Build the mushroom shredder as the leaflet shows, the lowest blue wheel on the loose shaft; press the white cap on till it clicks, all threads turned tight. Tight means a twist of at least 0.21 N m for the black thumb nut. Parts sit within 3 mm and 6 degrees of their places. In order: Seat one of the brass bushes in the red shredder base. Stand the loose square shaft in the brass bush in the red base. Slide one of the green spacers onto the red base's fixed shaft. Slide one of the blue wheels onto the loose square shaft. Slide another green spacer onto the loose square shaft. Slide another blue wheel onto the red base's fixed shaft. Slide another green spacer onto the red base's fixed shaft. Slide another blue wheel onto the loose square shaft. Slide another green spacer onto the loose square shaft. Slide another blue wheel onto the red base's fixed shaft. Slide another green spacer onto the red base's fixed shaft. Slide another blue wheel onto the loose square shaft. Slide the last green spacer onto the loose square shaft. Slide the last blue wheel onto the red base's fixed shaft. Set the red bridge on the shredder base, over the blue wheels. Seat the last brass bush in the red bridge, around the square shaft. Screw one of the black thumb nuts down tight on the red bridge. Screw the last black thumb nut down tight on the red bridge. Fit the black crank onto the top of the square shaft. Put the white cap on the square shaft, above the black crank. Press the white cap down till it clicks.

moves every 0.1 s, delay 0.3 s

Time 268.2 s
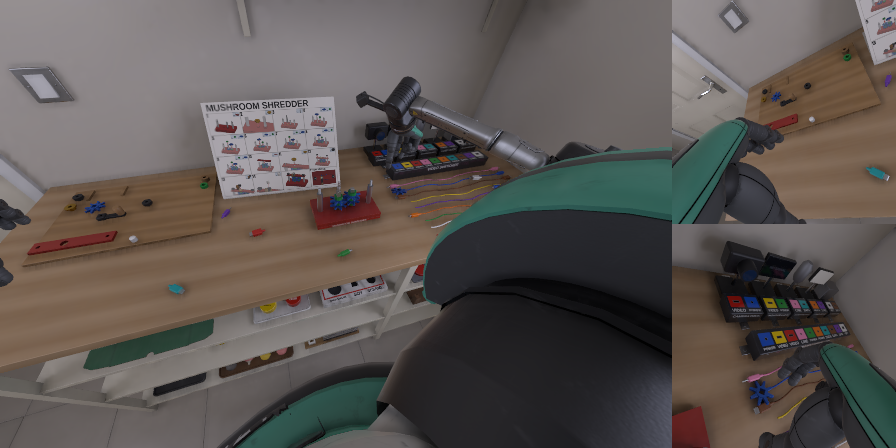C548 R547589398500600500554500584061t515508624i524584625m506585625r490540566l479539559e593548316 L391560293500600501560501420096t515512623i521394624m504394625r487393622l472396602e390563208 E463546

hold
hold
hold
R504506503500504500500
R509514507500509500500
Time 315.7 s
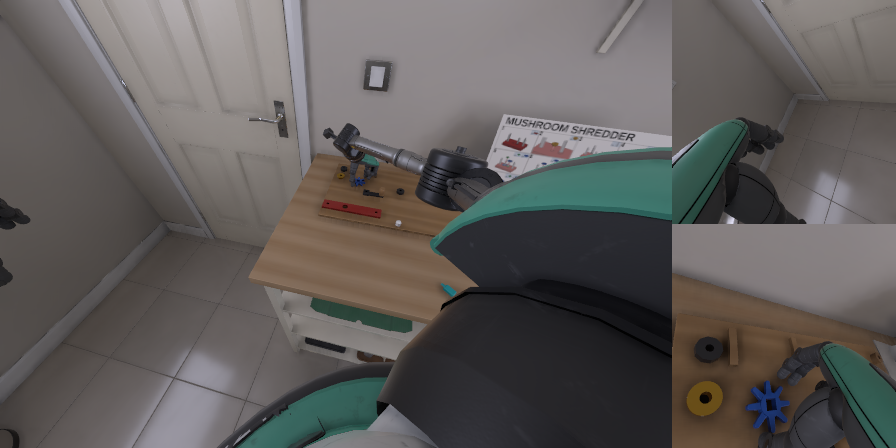C548 R527624418500600500574500568061t515509625i524584626m506585625r490541566l478539560e552558329 L391560293500600501560501420096t515512623i521394624m504394625r487393622l472396602e390563206 E463546

Ri500501500
Rm500501500
hold
hold
hold
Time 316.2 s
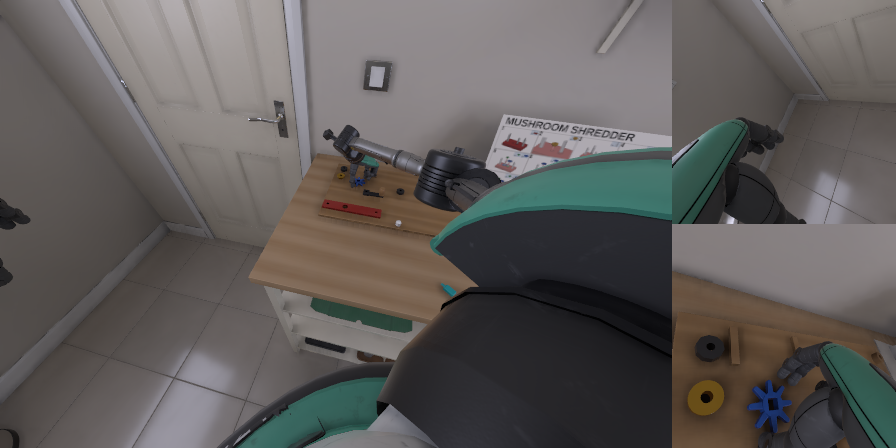C548 R527625418500600500574499568061t515509625i524584625m506584625r490541566l478539560e552558329 L391560293500600501560501420096t515512623i521394624m504394625r487393622l472396602e390563206 E463546

R499501499
R500502500m500500501
R500502500
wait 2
Rt500505500i500494500m500494500
R500502500500500500500t500511500i500489500m500489500
Rt500511500i500488500m500488500
R499502499t500511500i500488500m500488500
Rt500510500i500489500m500489500
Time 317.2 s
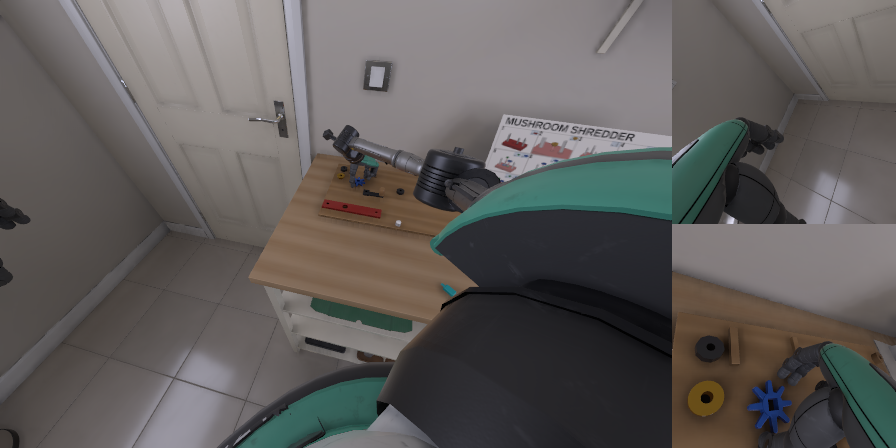C548 R527625418501600501574499568060t515509625i524584625m506585625r490541566l478539560e552558329 L391560293500600501560501420096t515512623i521394624m504394625r487393622l472396602e390563207 E463546

Rt500511500i500494500m500495500
Rt500497500i499495500m500495500
Rt500503499i499496499m500500499r500500499l501501499
R500501500r500500498l501501498
R500490499t501508499i499494499m500499500r500500497
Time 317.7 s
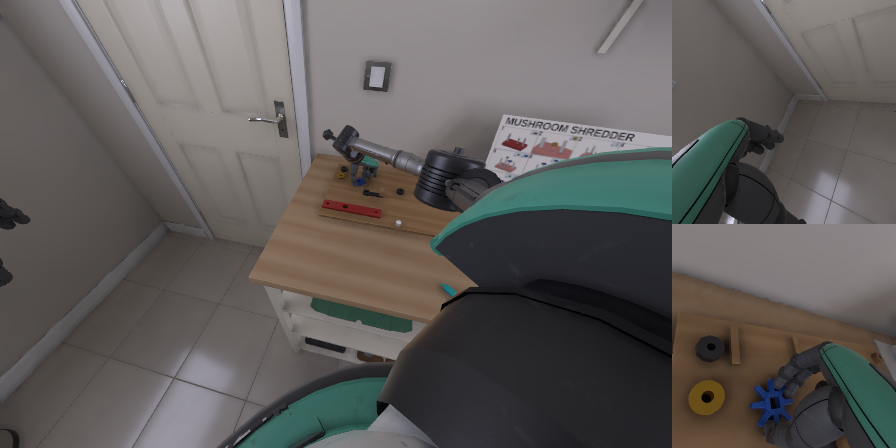C548 R527625418500600501574499568032t515521625i525569626m506568625r490541566l478539560e552558329 L391560293500600501560501420096t515512623i521394624m504394625r487393622l472396602e390563207 E463546

R500476499l500500498
R500461500
R500454500499500501500
R500450500
R500452500499500500500
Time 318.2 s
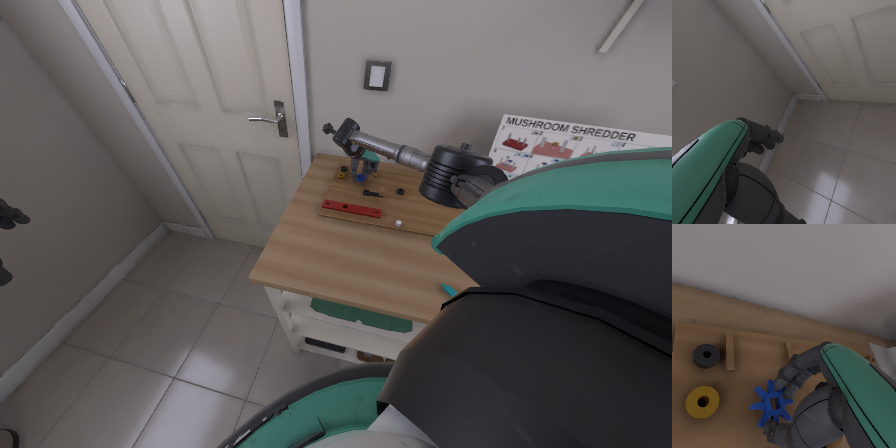C548 R527618417501600501574499568031t515521625i524568626m506566625r490541563l479540557e554557329 L391560293500600501560500420096t515512623i521394624m504394625r487393622l472396602e390563206 E463546

R500459500
R500468500499500500500
R500482500
hold
hold
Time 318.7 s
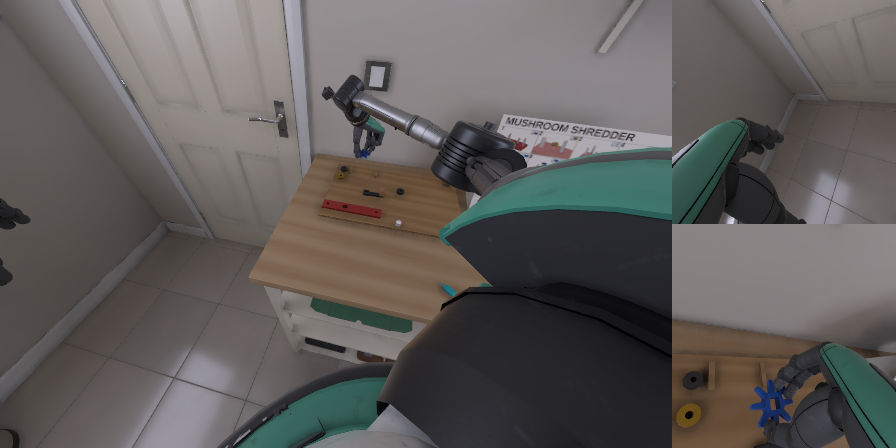C548 R527594418500600500574500567030t515521625i524568626m506566625r490540563l479539557e558548331 L391560293500600501560501420096t515512623i521394624m504394625r487393622l472396602e390563206 E463546

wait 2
B500500499
B496498492
B488494479
B479491465
B471488452
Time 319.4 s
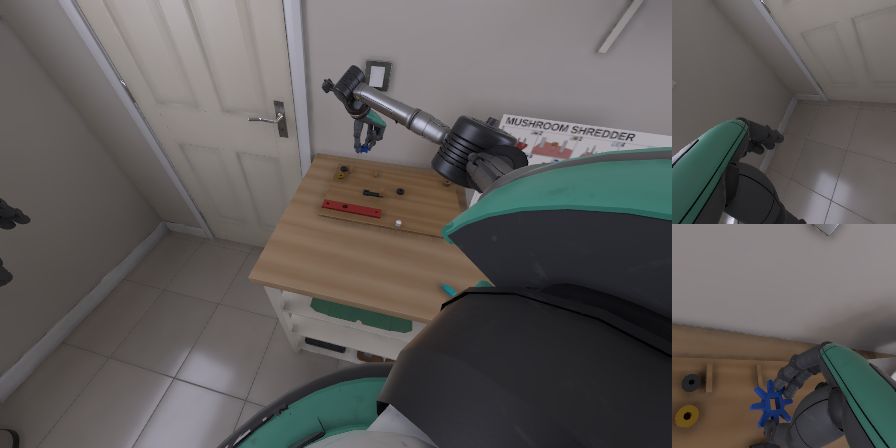C548 R527591418500600500574500567030t515521625i524568626m506566625r490540563l479539557e558546331 L391560293500600501560501420096t515512623i521394624m504394625r487393622l472396602e390563206 E463546

R506498497 B464485441
B460484433
B457484429
B457483428
B459484430
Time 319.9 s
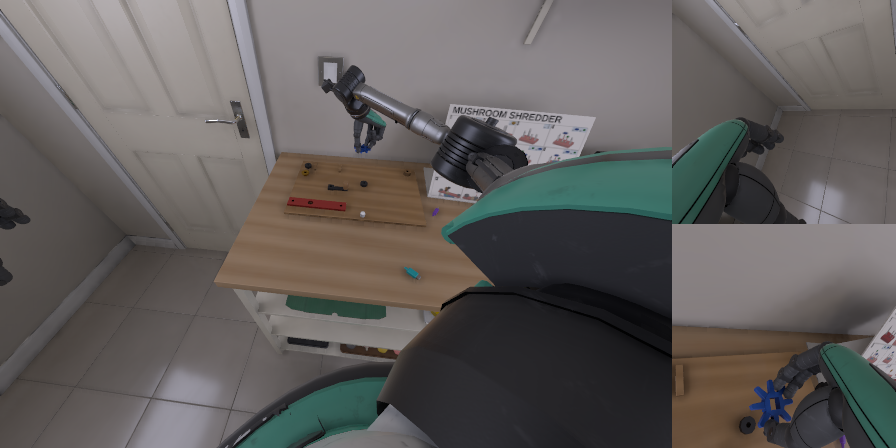C548 R527591418500600499574500567030t515521625i524568626m506566625r490540563l479539557e558546331 L391560293500600500560500420096t515512623i521394624m504394625r487393622l472396602e390563206 E463546

B462485435
B467487443
B473489455
B481492468
B490495483
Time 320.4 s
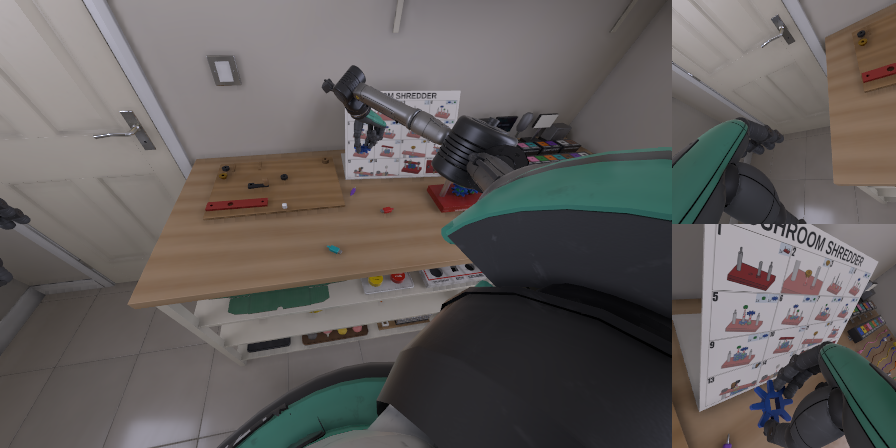C548 R527591418500600500574501567030t515521625i524568626m506566625r490540563l479539557e557546331 L391560293500600500560501420096t515512623i521394624m504394625r487393622l472396602e389563206 E463546

hold
hold
hold
hold
hold
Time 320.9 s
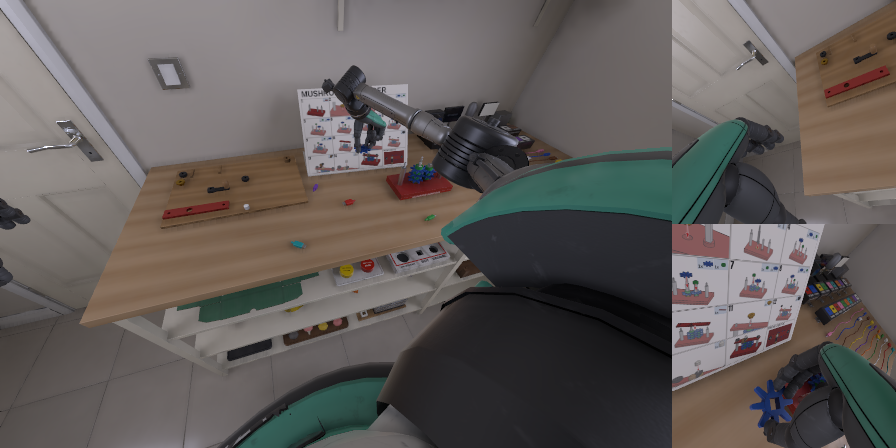C548 R526591418499600500574501568030t515521625i524568626m506566625r490540563l479539557e557547332 L391560293500600501560501420096t515512623i521394624m504394625r487393622l472396602e389563207 E463546

hold
hold
hold
hold
hold
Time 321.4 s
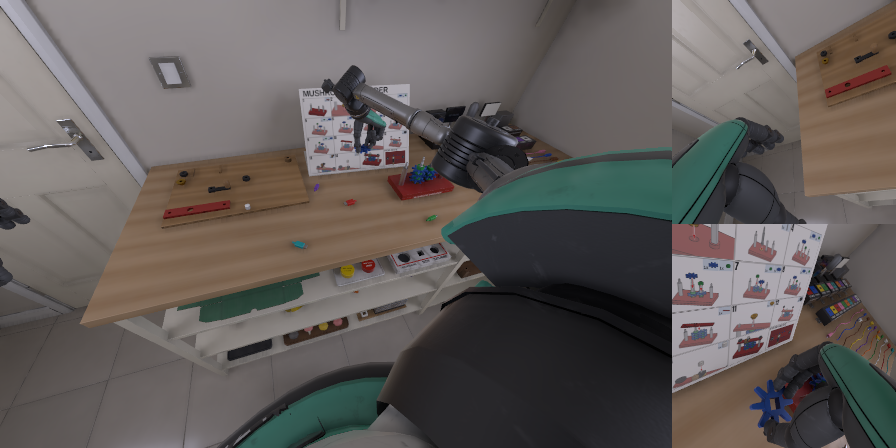C548 R527591418500600500574500567030t515521625i524568626m506566625r490540563l479539557e557547331 L391560293500600501560501420096t515512623i521394624m504394625r487393622l472396602e389563207 E463546

R513499500500497500500
R528499501500494500500
R541500501501491500500
R547500501501489501500
R550499501500488501500
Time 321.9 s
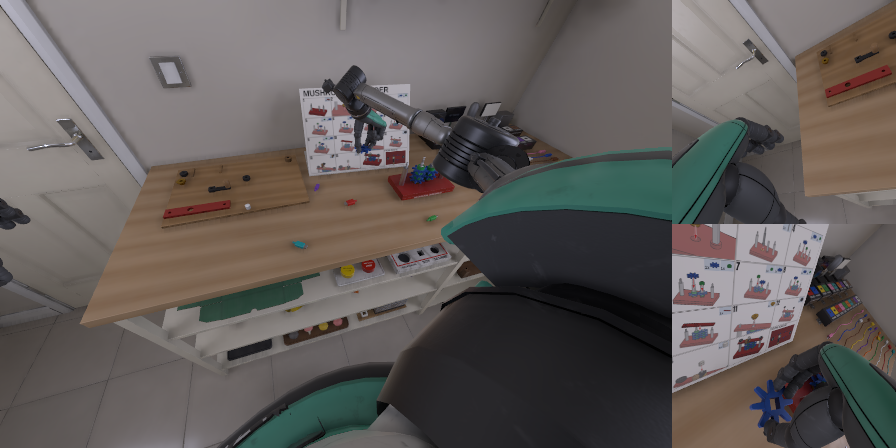C548 R529591418500600500573500569030t515521625i524568626m506566625r490540563l479539557e560546331 L391560293500600501560500420096t515512623i521394624m504394625r487393622l472396602e390563206 E463546

R550498502500488501500
R550497502501488500500
R550496501501488500500
R551496501500488500500
R551495502500488501500
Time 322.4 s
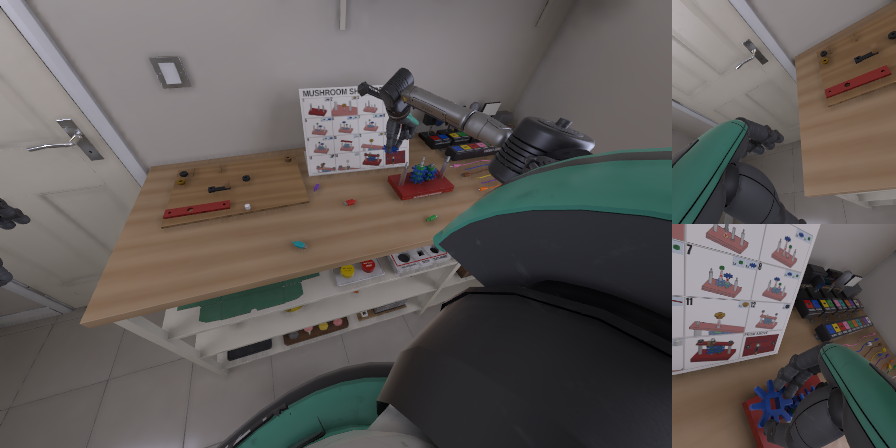C548 R553591418500600500557500582030t515521625i524568626m506566625r490540563l479539557e580543323 L391560293500600501560501420096t515512623i521394624m504394625r487393622l472396602e389563206 E463546

R549496502501489501500
R545499501501490500500
R532507500501493500500
R518513500500496500500
R507510501500498500500
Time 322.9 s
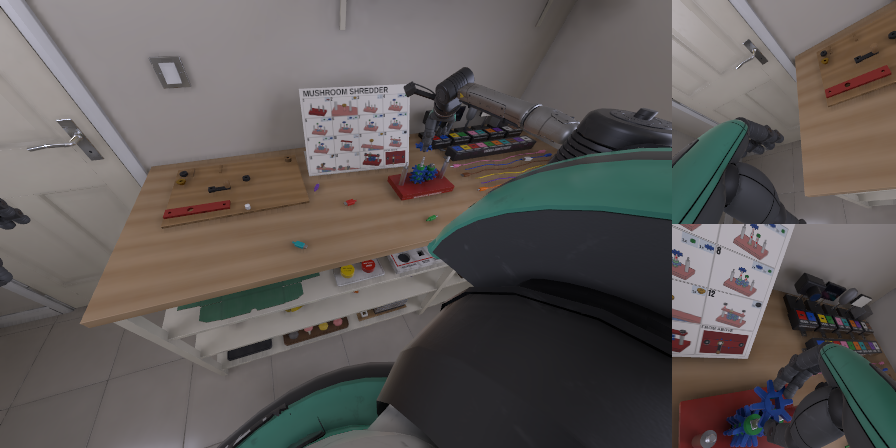C548 R580589419500600500538500593030t515521625i524568626m506566625r490540563l479539557e594536314 L391560293500600501560501420096t515512623i521394624m504394625r487393622l472396602e389563206 E463546

hold
hold
hold
hold
hold
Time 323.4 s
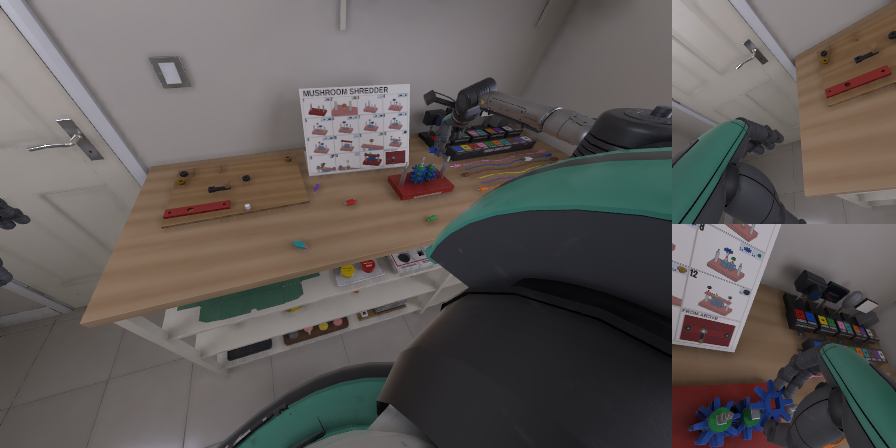C548 R590593419500600500530500595030t515521625i524568626m506566625r490540563l479539557e596535312 L391560293500600501560500420096t515512623i521394624m504394625r487393622l472396602e390563206 E463546

R500500499
hold
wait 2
R501506499
R501513499500500499500
R501517499
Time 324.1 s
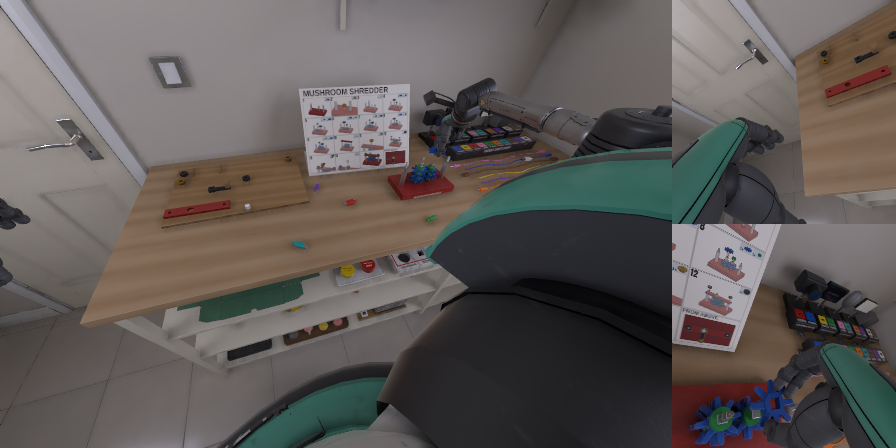C548 R590593419500600500530500595030t515521625i524568626m506566625r490540563l479539557e596535312 L391560293500600501560501420096t515512623i521394624m504394625r487393622l472396602e390563206 E463546

R500517499
R500516500
R500514500
R500511499
R500508500
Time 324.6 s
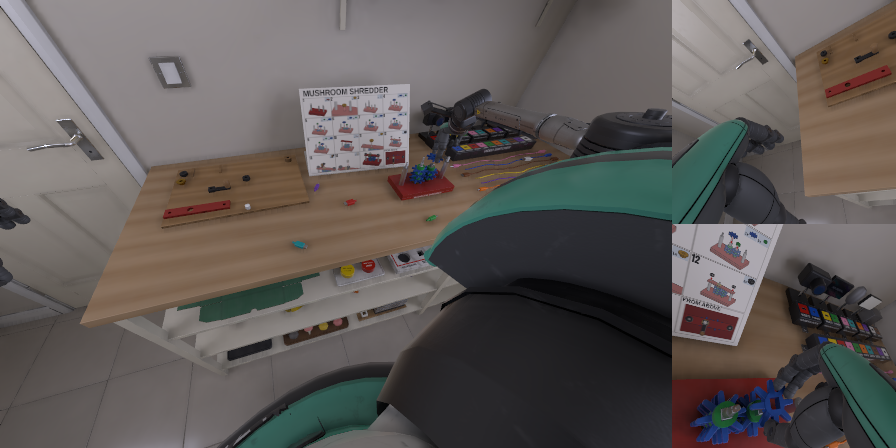C548 R590599418501600500530500595030t515521625i524568626m506566625r490540563l479539557e596536312 L391560293500600501560501420096t515512623i521394624m504394625r487393622l472396602e389563206 E463546

R500504500
hold
hold
R500502500
R501504500
